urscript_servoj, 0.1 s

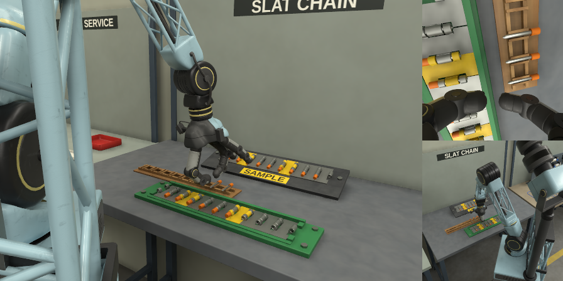R joints 11 24 -36 131 22 21 -7, 425 -370 64, 5 -19 -98, 55 -81 18, 14, tips 0 -19 158, 30 125 157, 0 18 160, -30 124 157. Torso joints 505. Camera -375 -205 394, 95 -19 -26, -19 -98 2
servoj([0.1936, 0.4223, -0.6200, 2.2817, 0.3875, 0.3678, -0.1258])
rq_move(231)
set_thumb([0.000, -0.019, 0.158])
set_index([0.030, 0.125, 0.157])
set_middle([0.000, 0.018, 0.160])
set_ring([-0.030, 0.124, 0.157])
set_torso([0.505])

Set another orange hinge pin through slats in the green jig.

servoj([0.0718, 0.4894, -0.7276, 2.2276, 0.3879, 0.4376, 0.1404])
rq_move(232)
set_thumb([0.000, -0.020, 0.158])
